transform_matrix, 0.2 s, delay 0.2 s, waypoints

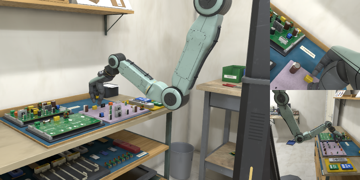R 664 -48 71, 6 -1 -100, 97 -23 6, 9, tips 19 36 149, 21 76 150, 8 52 89, -13 48 80. Base. Camera -158 1022 418, 47 -86 -21, -87 -49 1
matrix: 0.226 0.972 0.062 0.664 0.974 -0.225 -0.013 -0.048 0.002 0.063 -0.998 0.071; gripper: 0.009; thumb: 0.019 0.036 0.149; index: 0.021 0.076 0.150; middle: 0.008 0.052 0.089; ring: -0.013 0.048 0.080
base: 0.000 0.000 0.000

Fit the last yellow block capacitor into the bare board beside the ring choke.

matrix: 0.227 0.972 0.063 0.664 0.974 -0.227 -0.017 -0.053 -0.002 0.066 -0.998 0.070; middle: 0.008 0.053 0.088
